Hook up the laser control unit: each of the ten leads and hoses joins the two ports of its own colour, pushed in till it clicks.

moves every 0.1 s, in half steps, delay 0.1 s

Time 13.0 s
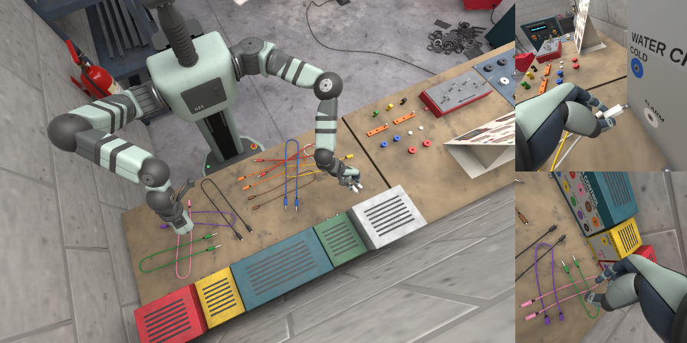C569 R429693285465589528544542421012t513522605i513556605m505537562r492534556e382620326 L582747323518582446412489454004t513472604i514448605m505462553r492464547e548663386

L493544470496510514500
L499546478498504506500t502487496i501512496
L500536490t502489497i501511497m500500499
L498520496
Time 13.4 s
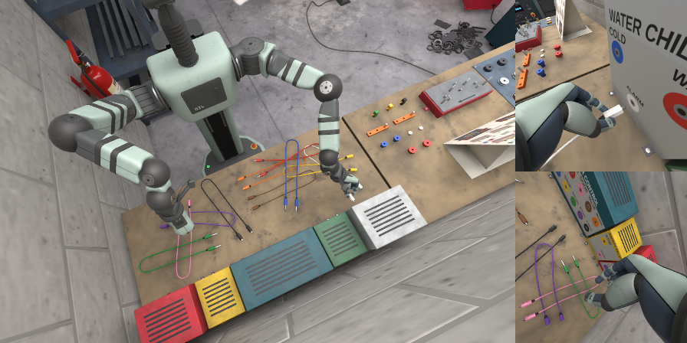C569 R430694285465589528544542421012t513522605i513556605m505537562r492534556e382620326 L581756317507582443411479459004t514472604i513448605m506462553r492464547e547668383

Li502511496
hold
L500498502
hold
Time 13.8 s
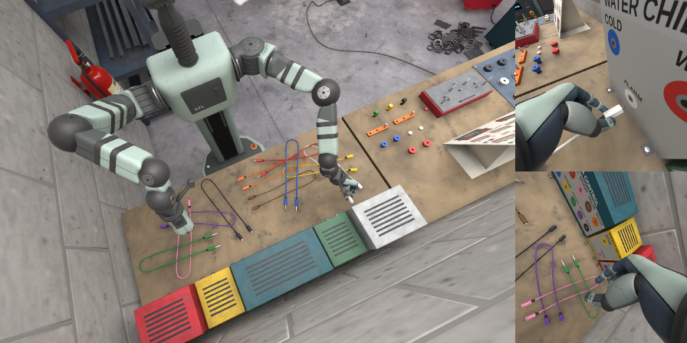C569 R429693285465589528544542421012t513522605i513556605m505537562r492534556e382620326 L580758316508582443411480459004t514472604i513449605m506463552r492464547e546669382

hold
L504500500
L512502496500502500500
L514504494
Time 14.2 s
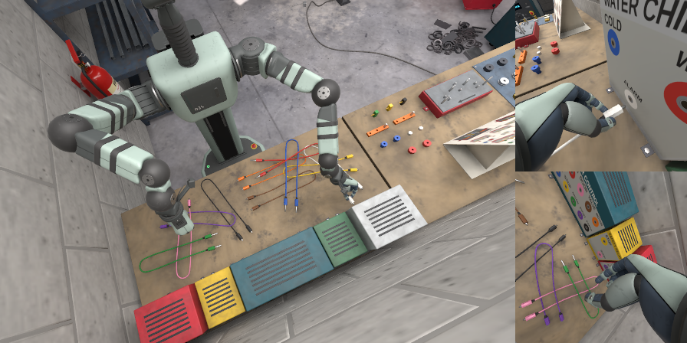C569 R429693285465589528544542421012t513522605i513556605m505537562r492534556e382620326 L582758316508582443411480459004t514472604i513449605m506463552r492464547e546670382

L512506494
L508502496
hold
hold
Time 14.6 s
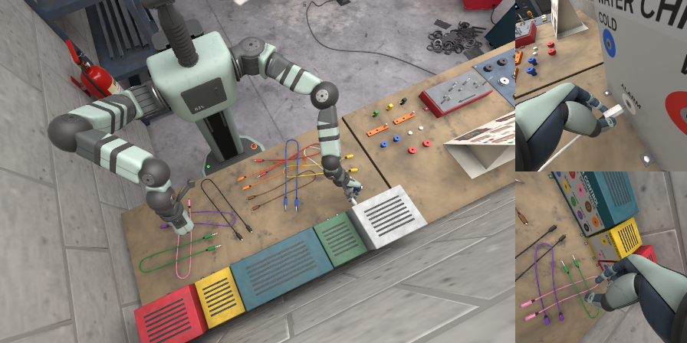C569 R429693285465589528544542421012t513522605i513556605m505537562r492534556e382620326 L584759314507582443411480460004t514472604i513449605m506463552r492464547e545671381

hold
hold
L500498498
L500498492
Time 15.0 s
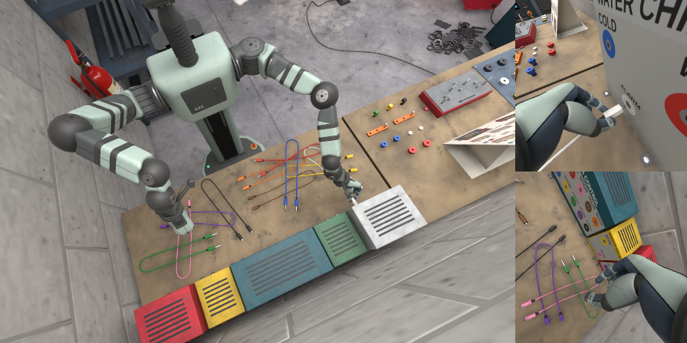C569 R429693285465589528544542421012t513522605i513556605m505537562r492534556e382620326 L584759314507582443411479460004t514472604i513449605m506463552r492464547e545671381

L500498492
R498500502 L500496494
L502496494
L502496494t503486495i502513495
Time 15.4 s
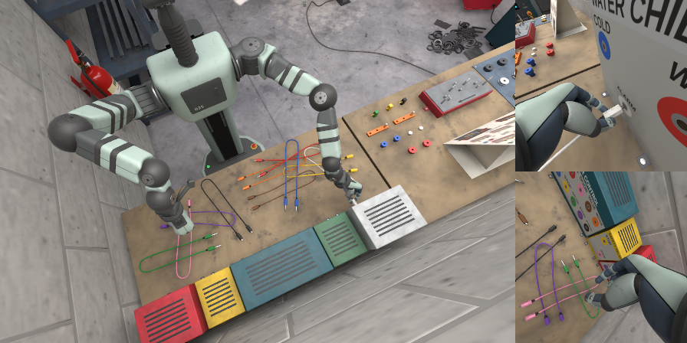C569 R429693285465589528544542421012t513522605i513556605m505537562r492534556e382620326 L585759313507582443411480460004t513472604i513448605m506463552r492464547e544672380

L500494490t504483494i503516494
L500494486t504480492i503519492
Lt505478491i504521491
Lt505476489i504523489
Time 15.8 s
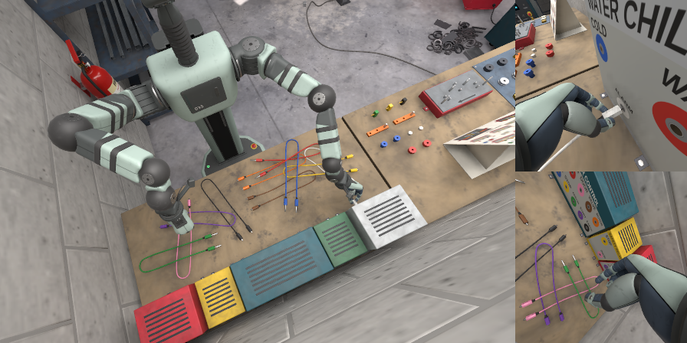C569 R429693285465589528544542421012t513522605i513556605m505537562r492534556e382620326 L585759312507582443411480459003t512471604i513449605m506463552r492464547e543672378

Lt506475488i505524488
hold
L500496492t506472485i506528485
L500494486t507469483i507531482
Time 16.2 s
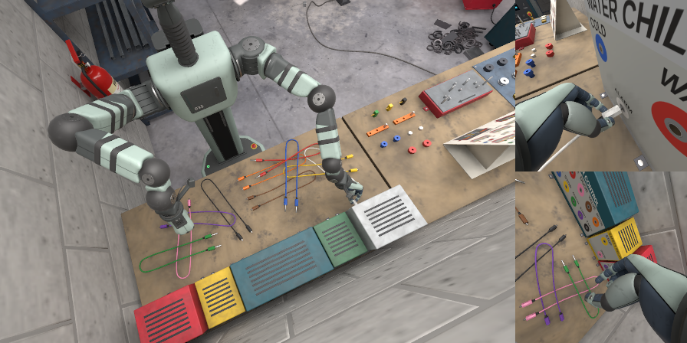C569 R429693285465589528544542421012t513522605i513556605m505537562r492534556e382620326 L585759312507582443411480459002t512470604i513449605m506463552r492464547e543672378

L500492480i507532482
L501492476
L501492474t508469483
L501494476t506468482
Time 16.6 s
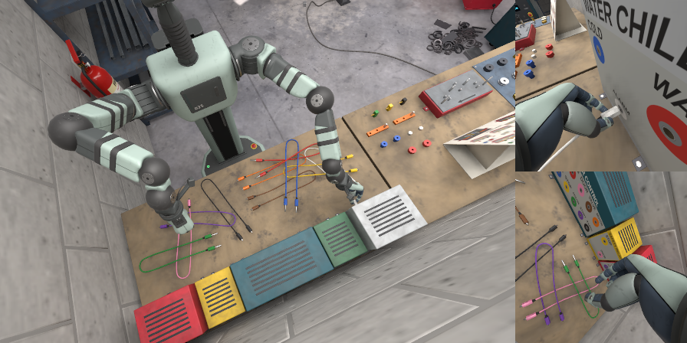C569 R429693285465589528544542421012t513522605i513556605m505537562r492534556e382620326 L586758311507582444411480459002t510470603i513448605m506463552r492464547e541673377

hold
L496494484
hold
Lt506476489i505526487
L494496486t502492497i501510497
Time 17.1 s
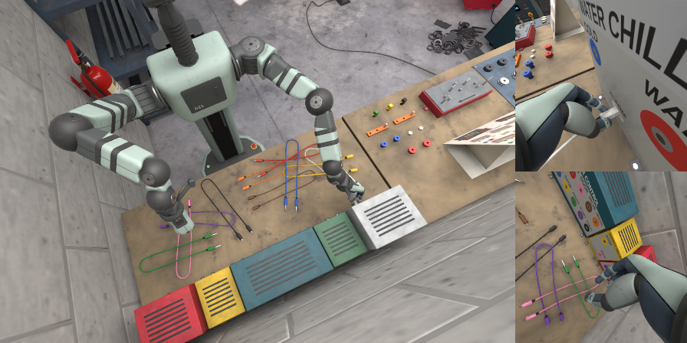C569 R430693285465589528544542421012t513522605i513556605m505537562r492534556e382620326 L586758310507582444411480459001t508469603i513448605m506463552r492464547e541673376

L496496488498502500500t500501500i500499500
L496496492
L496498500500500500500t501502500
L496500508i501502499
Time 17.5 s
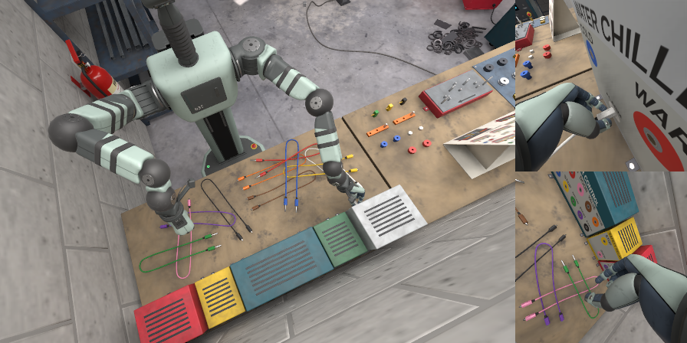C569 R429694284465589528544542421012t513522605i513556605m505537562r492534556e382620326 L586758308507582444411480459004t508470603i512444606m506463552r492464547e541673376

L496498512t500504500i500500499
L496490514i500499499
L496480516i500499500
L492466520e519478520
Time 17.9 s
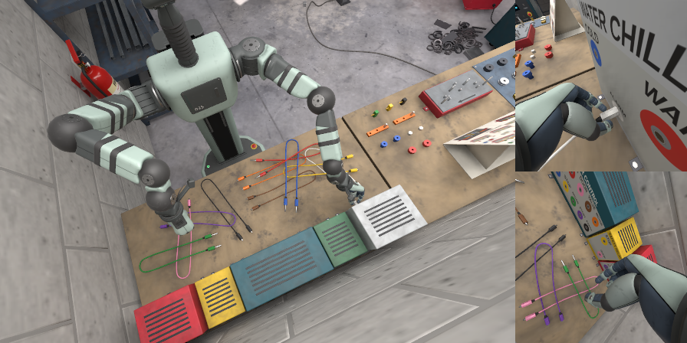C569 R429693285465589528544542421012t513522605i513556605m505537562r492534556e382620326 L586756311507582443411480459008t508473603i513443605m506463552r492464547e543671378

L483450526t502504501m500501504r500501504
L469438531t503504501i500501500m500500506r500502505
L451432535t504504501m500499506r500502507
L429442534502504498500t503502501m500500505
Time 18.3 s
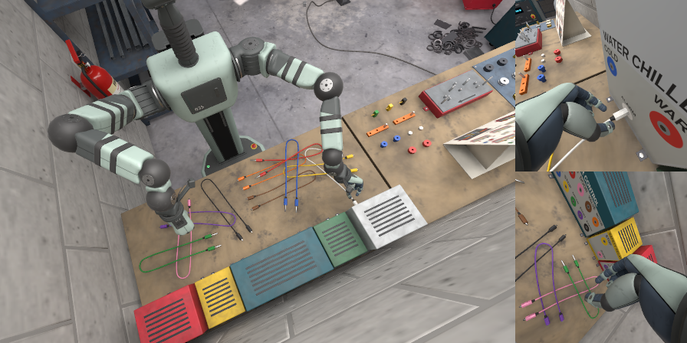C569 R430693285465589528544542421012t513522605i513556605m505537562r492534556e382620326 L579744317507582443411480459011t511477604i513443605m506463557r492466552e548661386

L411456530502508496500m500501504r500500504
L399480522502514494500m500501503
L394500515502520490500
L394518511500528488500m500500502
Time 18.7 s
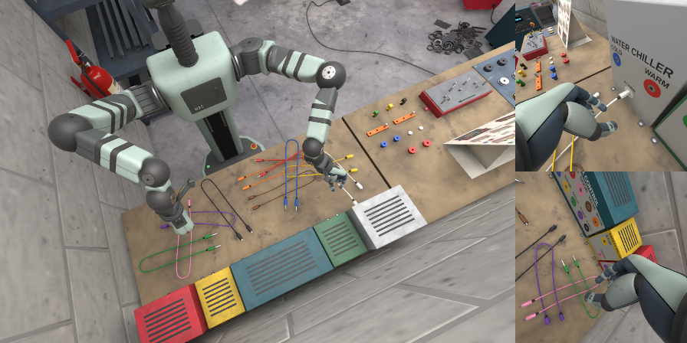C569 R429693285465589528544542421012t513522605i513556605m505537562r492534556e382620326 L559739321506583444407485468012t512478604i513443605m506464561r492466555e547656385

L394532509500532486500e467508453
L400544508500534486500e459518445
L408554504498536486500e455530443
L422560504498534486500e459544451
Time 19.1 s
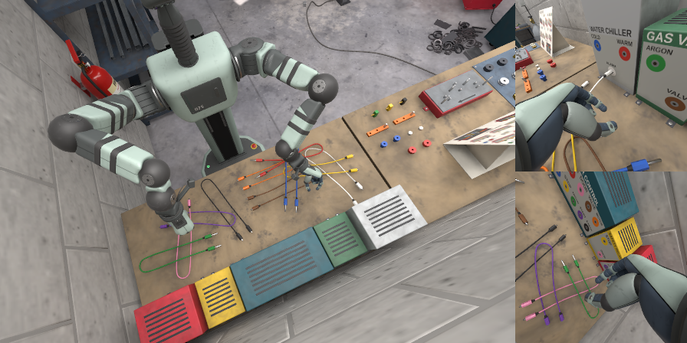C569 R429694285465589528544542421012t513522605i513556605m505537562r492534556e382620326 L537748322500582443400495493012t512478604i513443605m506464563r492466555e539660375

L436562502496532486500e463552463
L456556501496524490500e475548475
L472546501498518492500
L484530504498510496500
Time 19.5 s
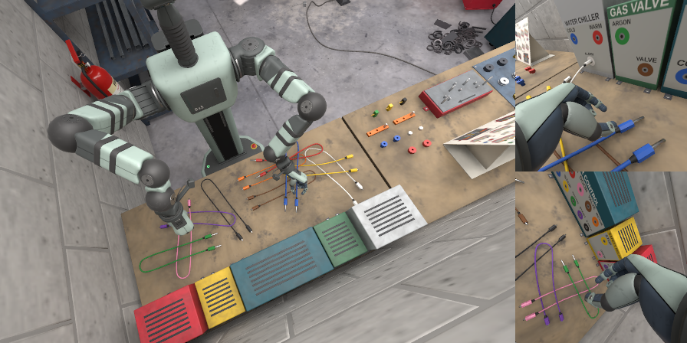C569 R429693285465589528544542421012t513522605i513556605m505537562r492534556e382620326 L527760322496581442401503512012t512478604i513443605m506464563r492466555e533670368

L492518504498506498500
hold
L498500502500500500500
hold
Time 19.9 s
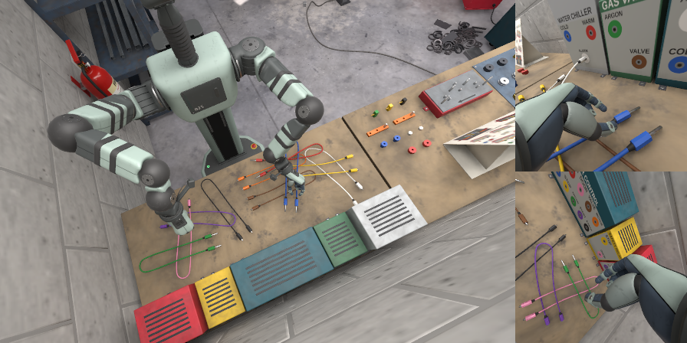C569 R429694285465589528544542421012t513522605i513556605m505537562r492534556e382620326 L526763322495581441401504515012t512478604i513443605m506464563r492466555e532671368

hold
L502504500502500500500
L502510496
L502518488504498500500
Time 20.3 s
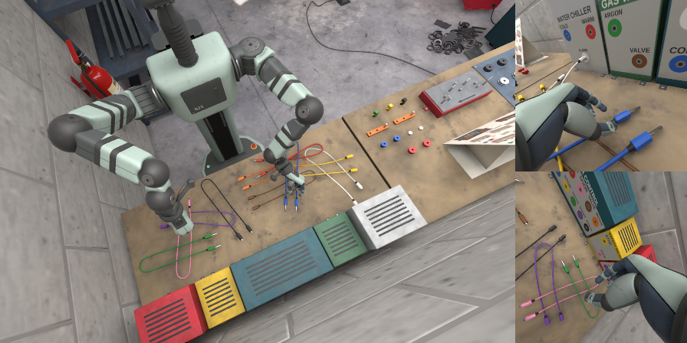C569 R429694285465589528544542421012t513522605i513556605m505537562r492534556e382620326 L526764322495581442401504515012t512478604i513443605m506464563r492466555e532672367

L502526482506498500500
L502528482
L500524488502500498500
L500518496
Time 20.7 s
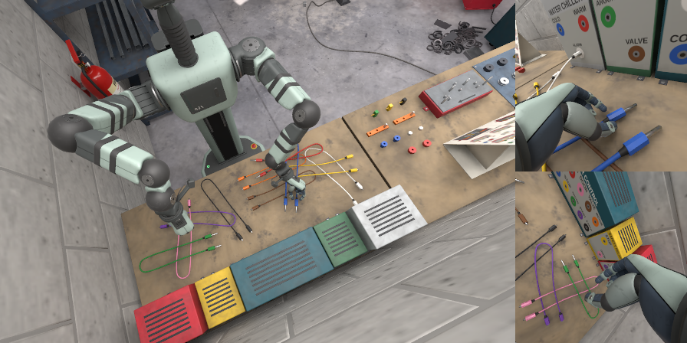C569 R429694285465589528544542421012t513522605i513556605m505537562r492534556e382620326 L527770318496583445401504514012t512478604i513443605m506464563r492466555e529675365

L498510500t500499500
L500504500t500496500i500503500
L500502498t500496500
L500504498t500496500i500504500
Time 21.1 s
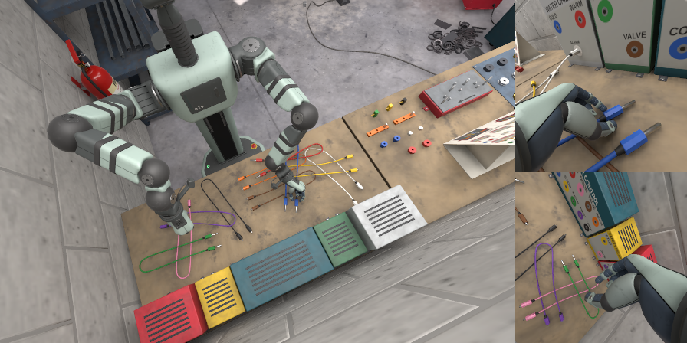C569 R429693285465589528544542421012t513522605i513556605m505537562r492534556e382620326 L527772317496583445401505514008t513475604i513445605m506464563r492466555e528676365

Lt500496500i500504500
L500496500
L500486500t499500500i500501500
L500472502t500491497i501509497m500500498r500500499
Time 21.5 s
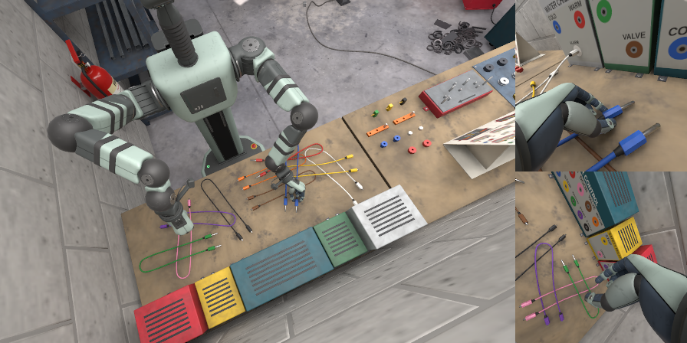C569 R429694285465589528544542421012t513522605i513556605m505537562r492534556e382620326 L527771317496583445401504514006t513474605i513447605m506464563r492466555e528675365

L498462504t501485495i502514495m500500497r500500497
L500464504t501488496i502511496
L500474504i502511496m500500497
Lm500500497r500500498
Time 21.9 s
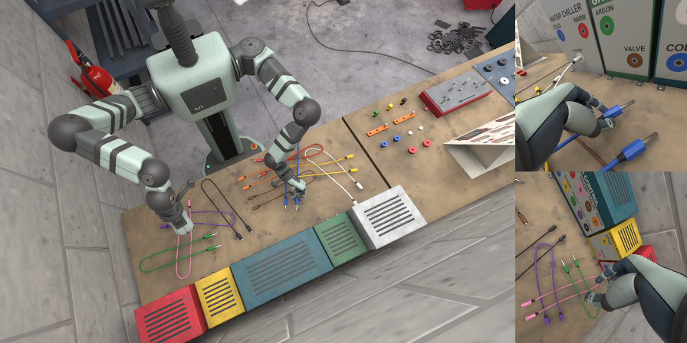C569 R429693285465589528544542421012t513522605i513556605m505537562r492534556e382620326 L527764317496583445401504514003t513472604i513449605m506464560r492466553e530671366

Lr500500498
Lm500500497r500500498
L498498502
Lm500500497r500500498
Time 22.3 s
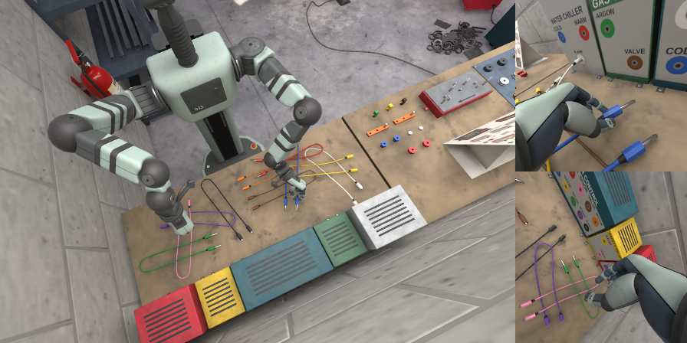C569 R429694285465589528544542421012t513522605i513556605m505537562r492534556e382620326 L527764317496583445401504514003t513472604i513449605m506464556r492466551e530670366

L500496502
L504486504500498502500
L510472506500494502500m500499498r500499498
L524450509500486506500
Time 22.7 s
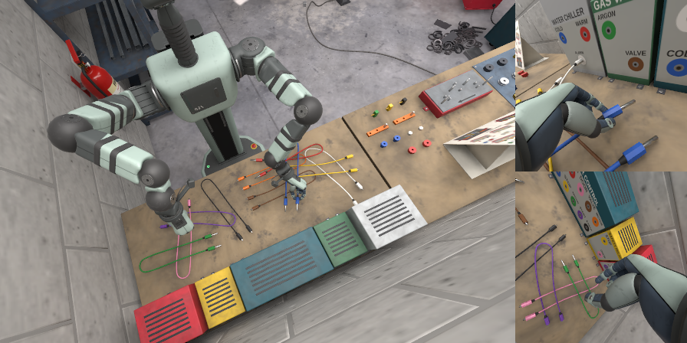C569 R429694285465589528544542421012t513522605i513556605m505537562r492534556e382620326 L528761318496583445401503512004t513472604i513449605m506463554r492466549e531668367

L540434511500478510500
L560426515500470514500
L576424520500464516500t502488497r500499499
L591432524498462518500
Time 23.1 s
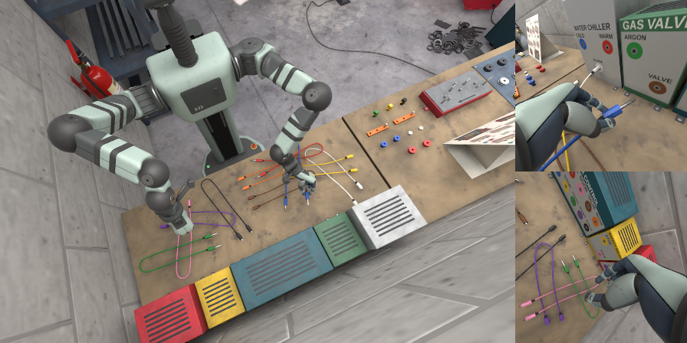C569 R429694285465589528544542421012t513522605i513556605m505537562r492534556e382620326 L540746320500583444401494490004t513472604i513449605m506463553r492465547e539657375

L599444524498462518500
L607454525498466516500e544482569
L609462523496472512500e540494567
L612474521496480508500
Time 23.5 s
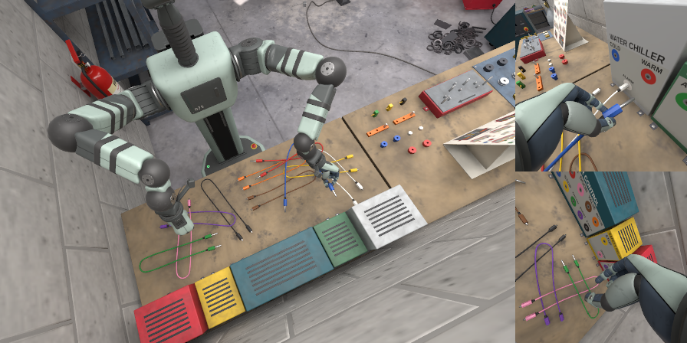C569 R429694285465589528544542421012t513522605i513556605m505537562r492534556e382620326 L563736325504582443408481466004t514472604i513448605m506463553r492464547e549652391

L612484517498488504500
L606496513500494502500
L594506506
L574516500
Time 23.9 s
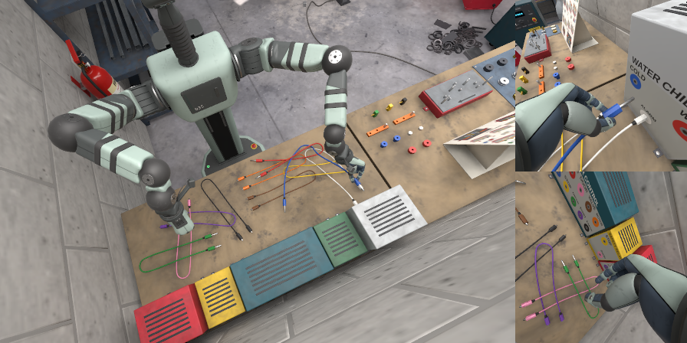C569 R429693285465589528544542421012t513522605i513556605m505537562r492534556e382620326 L586735328506582442410479461004t514472604i513448605m506463553r492464547e554653399

L554520495
L530516493t501489496
L514512494
hold
